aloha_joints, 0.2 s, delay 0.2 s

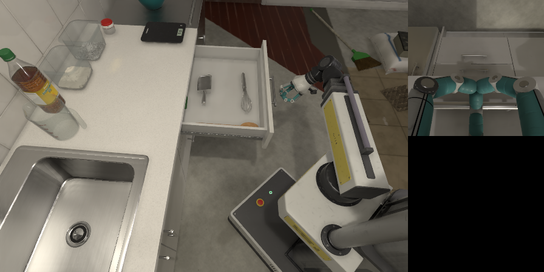R joints 46 20 14 34 -90 -151, 479 -244 18, 40 39 -83, -32 91 27, 0, tips 0 -7 133, 6 4 133, -7 4 133. Torso joints 509. Camera 159 527 866, 40 -32 -86, -64 -77 -1
[0.800, 0.020, 0.014, 0.595, -1.572, -2.634, 0.00, 0.000, -0.007, 0.133, 0.006, 0.004, 0.133, -0.007, 0.004, 0.133, 0.509]

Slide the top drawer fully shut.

[0.807, 0.020, 0.014, 0.611, -1.576, -2.639, 0.00, 0.000, -0.005, 0.131, 0.002, 0.002, 0.130, -0.004, 0.002, 0.131, 0.491]
